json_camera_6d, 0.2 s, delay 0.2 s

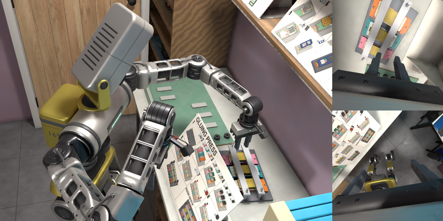R -25 168 1008, -5 75 66, -31 62 -72, 110. L 305 140 1434, -4 75 66, -94 20 -29, 32. Base. Camera 1211, 5 -75 -66
{"right": {"position": [-0.025, 0.168, 1.008], "rotation": [0.949, 0.243, -0.200, -0.310, 0.617, -0.724], "gripper": 0.110}, "left": {"position": [0.305, 0.140, 1.434], "rotation": [0.351, 0.629, -0.694, -0.936, 0.202, -0.290], "gripper": 0.032}, "base": [0.000, 0.000, 0.000]}

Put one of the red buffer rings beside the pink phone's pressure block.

{"right": {"position": [-0.025, 0.167, 1.008], "rotation": [0.949, 0.243, -0.200, -0.310, 0.616, -0.724], "gripper": 0.110}, "left": {"position": [0.258, 0.049, 1.475], "rotation": [0.643, 0.529, -0.553, -0.764, 0.396, -0.509], "gripper": 0.032}, "base": [0.000, 0.000, 0.000]}
